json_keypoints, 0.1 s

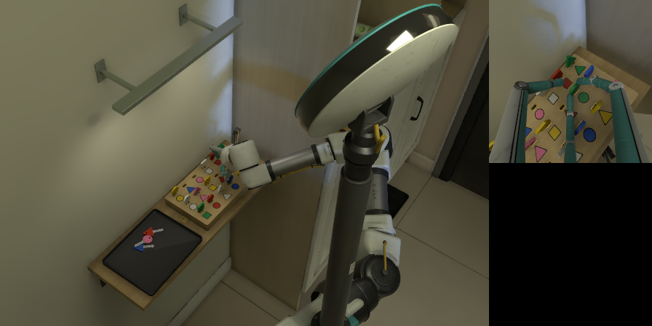R 729 -258 65, 61 -21 -76, -75 -44 -49, 31, tips 0 -21 199, 20 10 199, -20 11 199. Base. Camera -318 538 1514, 51 -43 -74, -62 -78 3
{"arm": {"points": [656.0, -232.9, 156.3, 748.7, -246.2, 77.0, 710.2, -268.8, 52.2], "thumb": [0.0, -20.8, 198.7], "index": [19.7, 10.1, 199.4], "middle": [-20.3, 10.6, 198.9]}, "base": [0.0, 0.0, 0.000]}

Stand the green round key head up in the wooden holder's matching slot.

{"arm": {"points": [656.2, -232.7, 156.3, 747.6, -246.9, 76.2, 711.8, -267.9, 53.2], "thumb": [0.0, -21.5, 198.7], "index": [16.7, 9.4, 198.8], "middle": [-18.1, 10.9, 198.4]}, "base": [0.0, 0.1, 0.000]}
